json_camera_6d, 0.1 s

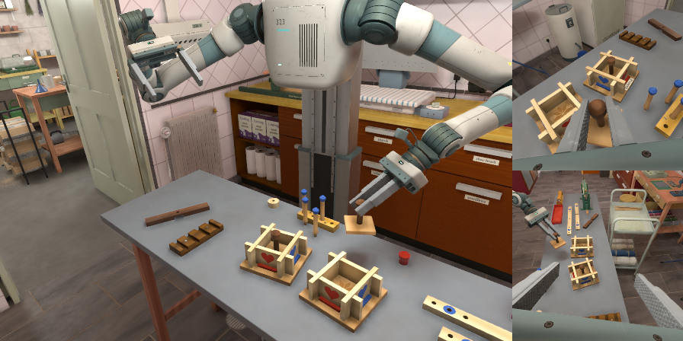R -216 -226 947, 55 78 -29, -80 40 -45, 128. L 266 94 907, -74 65 17, -16 -42 89, 26. Base. Camera 1491, -7 -90 -43
{"right": {"position": [-0.216, -0.226, 0.947], "rotation": [0.238, -0.477, -0.846, -0.801, 0.396, -0.449], "gripper": 0.128}, "left": {"position": [0.266, 0.094, 0.907], "rotation": [-0.654, -0.631, -0.417, -0.162, -0.423, 0.892], "gripper": 0.026}, "base": [0.000, 0.000, 0.000]}

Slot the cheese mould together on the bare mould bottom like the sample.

{"right": {"position": [-0.216, -0.227, 0.948], "rotation": [0.239, -0.478, -0.845, -0.801, 0.396, -0.450], "gripper": 0.128}, "left": {"position": [0.246, 0.110, 0.872], "rotation": [-0.664, -0.683, -0.304, 0.034, -0.433, 0.901], "gripper": 0.000}, "base": [0.000, 0.000, 0.000]}
